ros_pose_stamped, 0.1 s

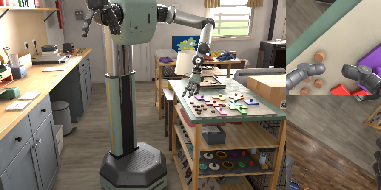R 431 -507 1294, 0 0 -100, 0 100 0, 126, tips 0 -75 145, 23 74 147, 0 74 147, -23 74 147. L 422 189 837, 1 -13 -99, -8 99 -13, 23, tips 0 21 129, 23 -97 134, 0 -19 131, -23 -100 132. Base. Camera 1276 -1068 1365, -69 64 -33, 69 73 -2
right_pose: {position: {x: 0.4307, y: -0.5066, z: 1.2937}, orientation: {x: 0.000, y: -1.000, z: -0.001, w: 0.001}}
right_gripper: {position: 0.1261}
right_thumb: {thumb_x: 0.0000, thumb_y: -0.0753, thumb_z: 0.1451}
right_index: {index_x: 0.0230, index_y: 0.0736, index_z: 0.1467}
right_middle: {middle_x: 0.0000, middle_y: 0.0736, middle_z: 0.1467}
right_ring: {ring_x: -0.0230, ring_y: 0.0736, ring_z: 0.1467}
left_pose: {position: {x: 0.4215, y: 0.1890, z: 0.8366}, orientation: {x: -0.042, y: 0.997, z: -0.067, w: 0.003}}
left_gripper: {position: 0.0228}
left_thumb: {thumb_x: 0.0000, thumb_y: 0.0213, thumb_z: 0.1291}
left_index: {index_x: 0.0230, index_y: -0.0974, index_z: 0.1338}
left_middle: {middle_x: 0.0000, middle_y: -0.0192, middle_z: 0.1308}
left_ring: {ring_x: -0.0230, ring_y: -0.1000, ring_z: 0.1316}
base: {forward: 0.0000, left: 0.0000, turn_left: 0.000}

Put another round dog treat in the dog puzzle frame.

right_pose: {position: {x: 0.4302, y: -0.5070, z: 1.2940}, orientation: {x: 0.000, y: -1.000, z: -0.001, w: 0.001}}
left_pose: {position: {x: 0.4331, y: 0.1569, z: 0.8334}, orientation: {x: -0.041, y: 0.997, z: -0.069, w: 0.004}}
left_gripper: {position: 0.0229}
left_thumb: {thumb_x: 0.0000, thumb_y: 0.0214, thumb_z: 0.1287}
left_index: {index_x: 0.0230, index_y: -0.1014, index_z: 0.1303}
left_middle: {middle_x: 0.0000, middle_y: -0.0192, middle_z: 0.1309}
left_ring: {ring_x: -0.0230, ring_y: -0.1026, ring_z: 0.1295}
base: {forward: -0.0001, left: 0.0000, turn_left: 0.000}
